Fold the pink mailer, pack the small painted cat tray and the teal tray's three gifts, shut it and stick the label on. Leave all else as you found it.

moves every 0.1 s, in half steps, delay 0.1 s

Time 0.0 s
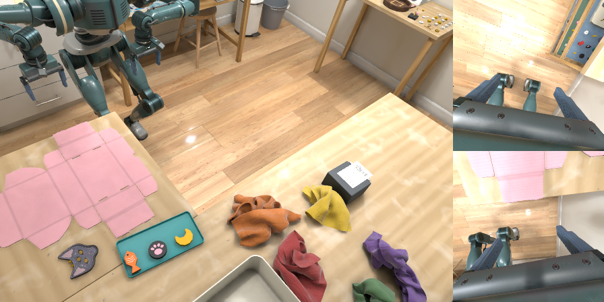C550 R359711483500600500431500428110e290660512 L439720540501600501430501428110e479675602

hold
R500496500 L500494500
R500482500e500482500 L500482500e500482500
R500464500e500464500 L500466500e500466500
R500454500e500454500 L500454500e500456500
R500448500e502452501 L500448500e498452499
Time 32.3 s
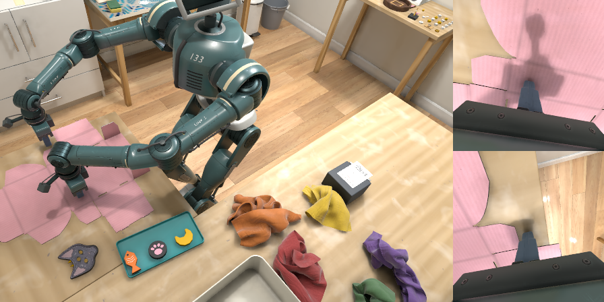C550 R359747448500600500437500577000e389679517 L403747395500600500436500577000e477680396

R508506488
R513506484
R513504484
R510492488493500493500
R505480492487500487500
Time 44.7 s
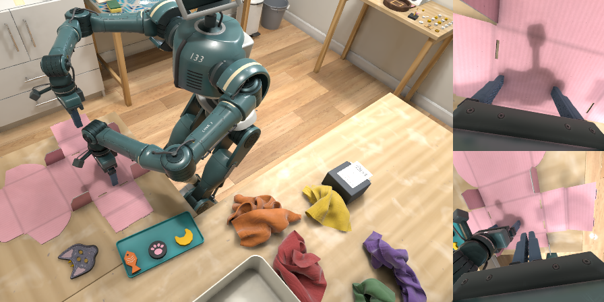C550 R398709441511598486437517576008e386663523 L421746418501600499436501577095e488680386

R510506480511500509522 L557424489500500500481
R509526482507500507500 L563434491
R509542482504500505518 L569446492500500500481
R509552482 L579466496
R508556484502500501519 L588488500500500500482
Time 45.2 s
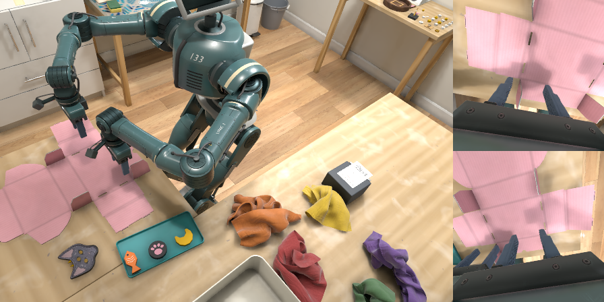C550 R401713436503600495437506577048e388662513 L437727414499600500436500577058e502671375

R509556487502500501500 L589504505
R507554485503500502519 L583516511499500497482
R509556487 L569534523
R507556485501500503518 L552550531501500498482
R507556485501500503500 L537558538
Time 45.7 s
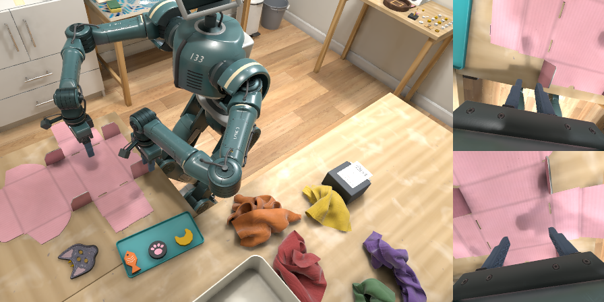C550 R403728431502600498437503577081e390669507 L460729417500600500436500577027e519672370

R508554484501500503519 L522558543500500500482
R509554487503500502500 L493550548
R508550488 L469538549
R503532492 L473520530
L491506511
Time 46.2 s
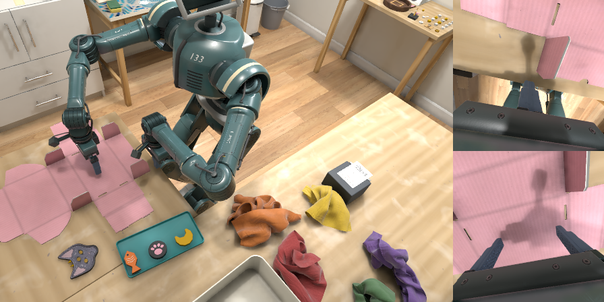C550 R405743428500600500437500577108e394676501 L462742429500600500436500577000e512681374

hold
hold
R500500500
hold
R497486505500504500486
R489460517500512500500
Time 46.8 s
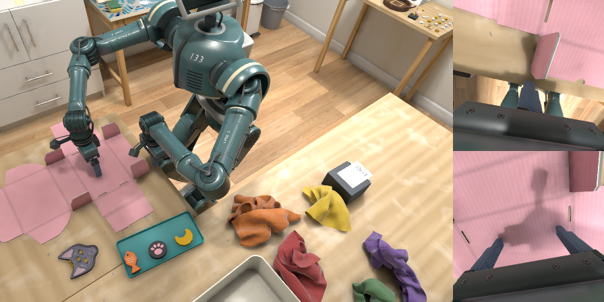C550 R405744427500600500437500577108e394677501 L461743430500600500436500577000e511682374

R483444527500516500471 L508484488500500500512
R482440529500518500500 L522456466
R479444532498522499460 L517440456500500500526
R474450540499528494463 L493444460
R461462553494536487460e476482570 L468452468500502500523
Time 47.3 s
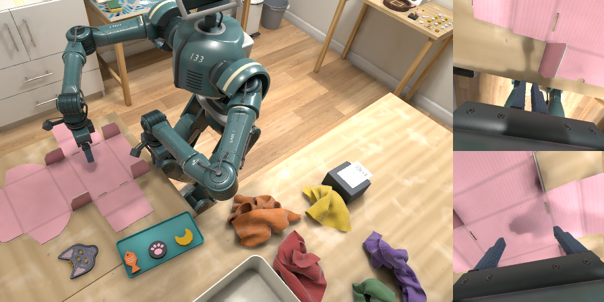C550 R401732433500600499447501585099e390670509 L464737425500600500436500577012e517677371

R448474566490548479500 L458458473
R442482575486556474466 L448468481501500498519
R440486578487558472500 L429478488
R439490577487558472472 L415488495498500499519
R437498576485558471500 L410496499
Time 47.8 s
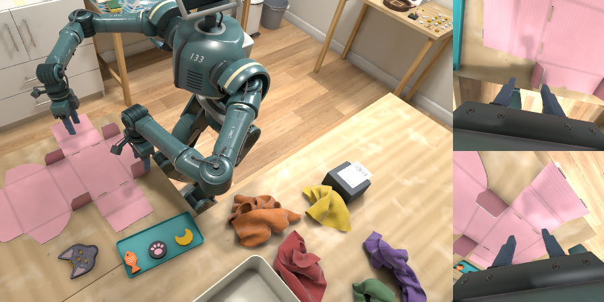C550 R387723453516598485495516599049e385669536 L451725417500600501437500577053e510672372

R442508572484554466478 L413508501499500502518
R453520562484544454500 L422524502
R460532555481538448487 L438542500500500500518
R461540553481538445500 L452560500
R468546546481536445491 L460572500501500503519
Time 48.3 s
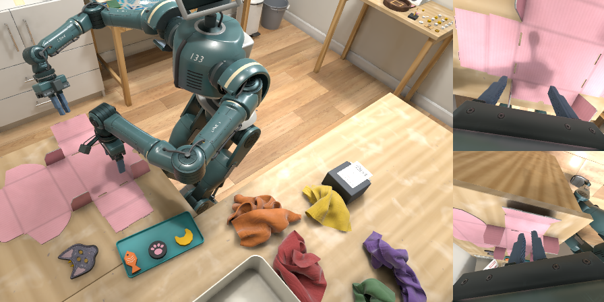C550 R373726471539582458548521585009e390674559 L429729418501600500437501577089e493673381

R477550533480534447500 L461576501
R491556513480526449500 L471558500
R506560494482518455500 L487526501
R517548480486510467500 L498516499498500499500
R522524476494504484500 L501530498495500497500
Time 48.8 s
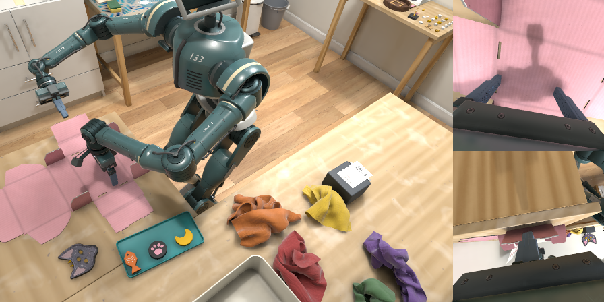C550 R368741478556547432576503565000e393688558 L420745418500600500437500577108e487681386

R521506475 L500532500493500496500
R521500475e497494501 L502522501
R517496478
R511488483
R508480488
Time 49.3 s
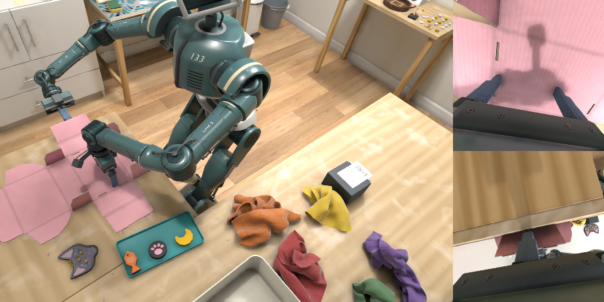C550 R374743472558541429577500563000e393691556 L420747418500600498437501578107e487681387

R506474490
R506472490502500504500
R508472488511500509500
R510472485517500514500
R511470483519500515500
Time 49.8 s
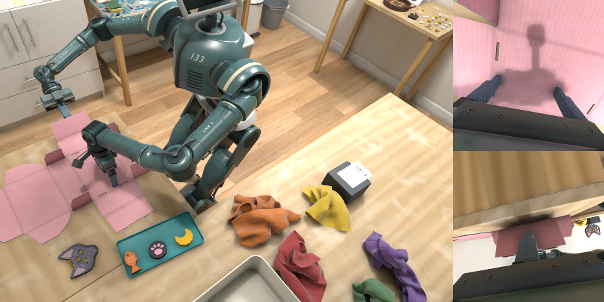C550 R376736469556546431577500563000e393686559 L420747418500600499437501578107e487682387

R513470480521500519500 L502522501
R515472476526500522500
R520474472528500523500
R523476467526500522500
R524480466525500521500
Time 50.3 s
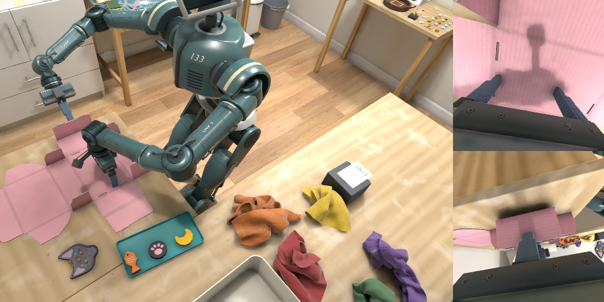C550 R380728464547567443577500563000e390677559 L420747418500600499437501578107e487682387

R526484464524500518500
R529490462521500516500
R532494458517500514500
R524498470512500510500e491478459
R510500485e496484481
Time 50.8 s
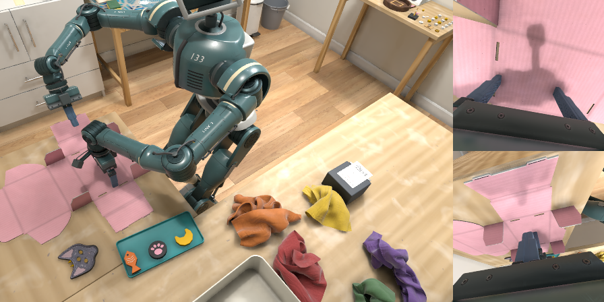C550 R389723453532587462577500564000e386671548 L420747418500600499437501578107e487682387

R499500497502502501500e499496497
R497502501e501502503
hold
hold
hold
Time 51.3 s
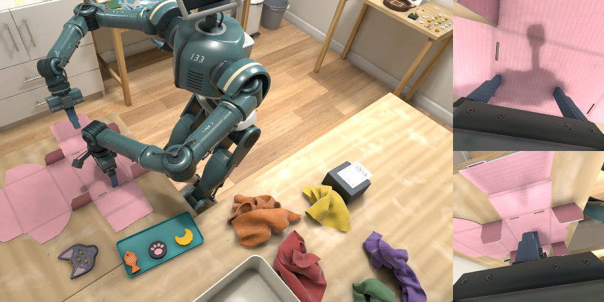C550 R391723451529589464578500563000e386669545 L420747418500600499437501578107e487682387

hold
R494504498
hold
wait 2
R484496514487482513510
R473490528473464528517
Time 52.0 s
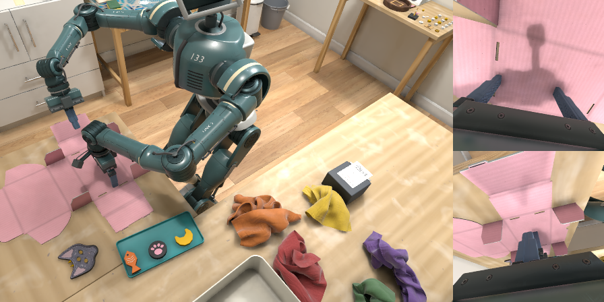C550 R390723451529588463576502564000e386669545 L420747418500600499437501578107e487682387

R468486534469460533500
R469486533468460534516
R469490533469460533500
R469494533469462533508
R471502531472462537500
